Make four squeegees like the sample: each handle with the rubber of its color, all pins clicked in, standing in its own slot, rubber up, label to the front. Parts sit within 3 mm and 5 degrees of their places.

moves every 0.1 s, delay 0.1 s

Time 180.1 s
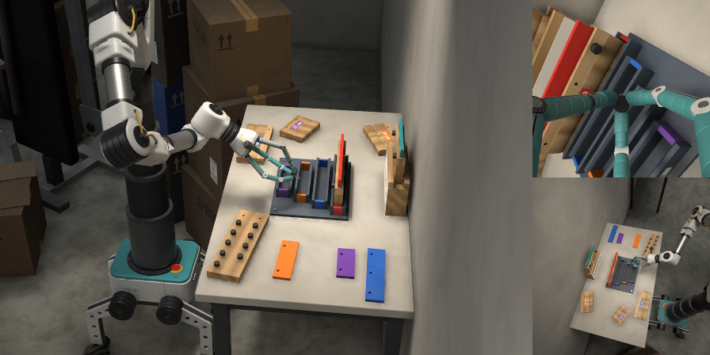C535 R518818713585552488449586506010t500489699i510506699m490506700e412753649

R543512521497498471500e521538537
R535511513498498479500e519525528
R525508506499499487500t500510497i489493496m513490495
R517505502499499492500m512490495
R509502500499500496500
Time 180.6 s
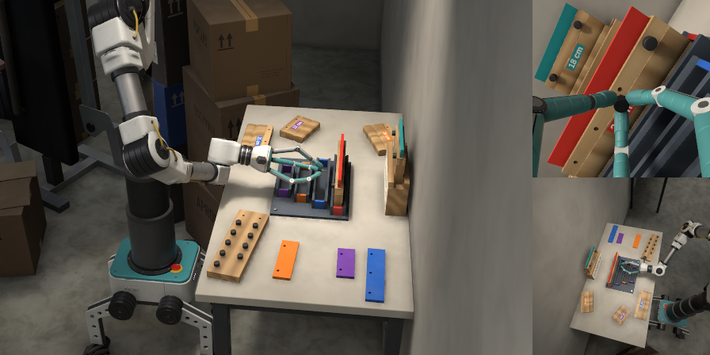C535 R537821721598513488487599501010t500489699i510506699m490506700e421770665

R504500500t500510497m513490494
hold
R500499501
hold
hold
R502499501
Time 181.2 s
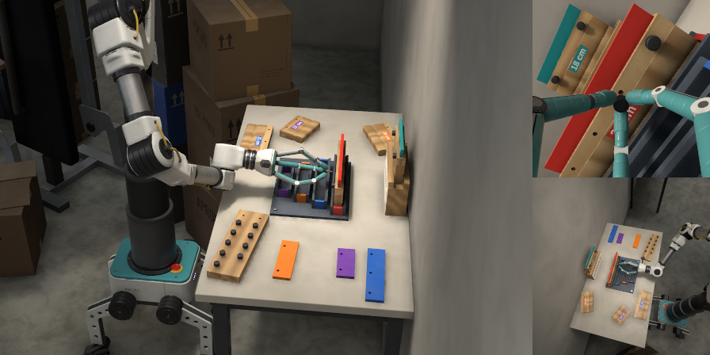C535 R539821720599510488490599501011t500488699i510506699m490506700e422771666

R505499500
R507498500
R507498500
R507499500
R508500500
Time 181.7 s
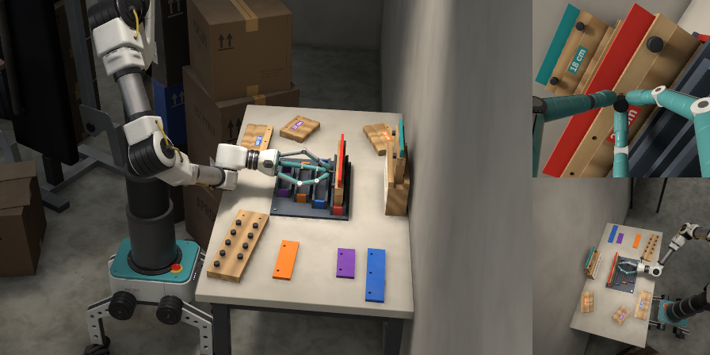C535 R542821720599510488490599501011t500488699i510506699m490506700e423771666

R510500500500499500500
R510499500
R507499500
hold
R501498501
